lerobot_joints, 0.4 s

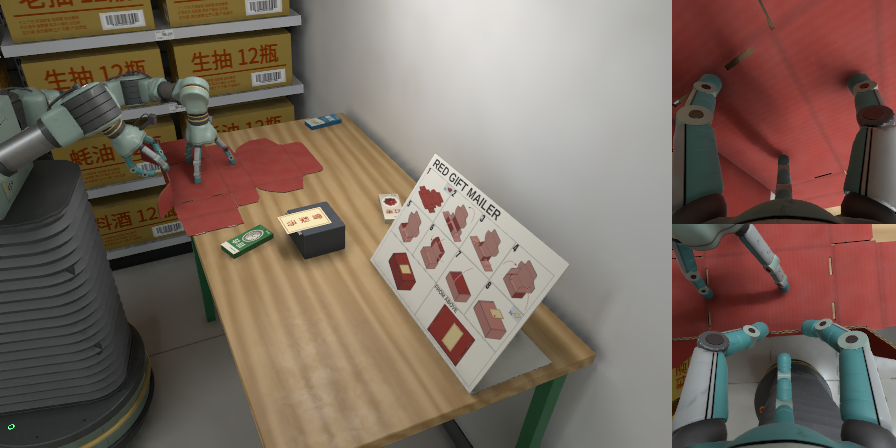R joints 115 -3 -103 116 -134 91 27, 432 113 82, 55 13 -83, -26 -91 -31, 43, tips 0 -29 147, 28 15 147, -24 14 146. L joints 83 35 -75 87 -141 127 19, 553 212 14, 0 0 -100, 97 24 0, 142, tips 0 82 146, 71 -41 147, -71 -42 147. Torso joints 224. Base. Camera 680 -1291 828, 15 80 -58, 98 -18 0
{"right_j1.pos": 115.2, "right_j2.pos": -2.8, "right_j3.pos": -103.1, "right_j4.pos": 115.8, "right_j5.pos": -133.8, "right_j6.pos": 90.9, "right_j7.pos": 27.4, "right_grip.pos": 30, "right_thumb_x.pos": 0.0, "right_thumb_y.pos": -28.9, "right_thumb_z.pos": 146.6, "right_index_x.pos": 27.9, "right_index_y.pos": 14.8, "right_index_z.pos": 147.1, "right_middle_x.pos": -24.2, "right_middle_y.pos": 14.3, "right_middle_z.pos": 146.4, "left_j1.pos": 83.4, "left_j2.pos": 35.0, "left_j3.pos": -74.6, "left_j4.pos": 86.9, "left_j5.pos": -141.2, "left_j6.pos": 126.7, "left_j7.pos": 19.4, "left_grip.pos": 100, "left_thumb_x.pos": 0.0, "left_thumb_y.pos": 82.5, "left_thumb_z.pos": 146.5, "left_index_x.pos": 70.5, "left_index_y.pos": -41.2, "left_index_z.pos": 147.2, "left_middle_x.pos": -71.4, "left_middle_y.pos": -41.8, "left_middle_z.pos": 146.7, "t1.pos": 224.1, "forward.pos": 0.0, "left.pos": 0.0, "turn_left.pos": 0.0}

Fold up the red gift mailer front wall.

{"right_j1.pos": 111.2, "right_j2.pos": 7.6, "right_j3.pos": -95.8, "right_j4.pos": 112.4, "right_j5.pos": -123.1, "right_j6.pos": 90.8, "right_j7.pos": 28.1, "right_grip.pos": 38, "right_thumb_x.pos": 0.0, "right_thumb_y.pos": -34.3, "right_thumb_z.pos": 146.4, "right_index_x.pos": 30.9, "right_index_y.pos": 20.0, "right_index_z.pos": 146.7, "right_middle_x.pos": -30.0, "right_middle_y.pos": 17.0, "right_middle_z.pos": 146.4, "left_j1.pos": 80.4, "left_j2.pos": 35.9, "left_j3.pos": -73.6, "left_j4.pos": 88.9, "left_j5.pos": -141.9, "left_j6.pos": 124.6, "left_j7.pos": 21.4, "left_grip.pos": 100, "left_thumb_x.pos": 0.0, "left_thumb_y.pos": 83.4, "left_thumb_z.pos": 146.9, "left_index_x.pos": 67.7, "left_index_y.pos": -44.7, "left_index_z.pos": 146.7, "left_middle_x.pos": -71.2, "left_middle_y.pos": -45.8, "left_middle_z.pos": 145.9, "t1.pos": 223.5, "forward.pos": 0.0, "left.pos": 0.0, "turn_left.pos": 0.0}
